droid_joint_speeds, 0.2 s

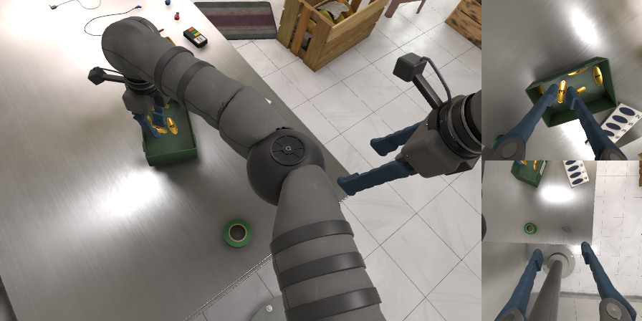R joints 108 18 -83 117 -118 107 -144, 407 40 270, 24 14 -96, 50 -87 0, 84. L joints 88 -11 97 45 55 99 -7, 699 354 59, 0 0 -100, 83 -55 0, 18. Camera 265 334 700, 41 -21 -89, -29 -95 9

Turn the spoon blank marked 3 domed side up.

[-0.25, 0.08, -0.02, 0.05, -0.54, -0.50, -0.12, 0.44, 0.19, -0.03, 0.06, 0.08, -0.19, 0.13, -0.72, 0.87]
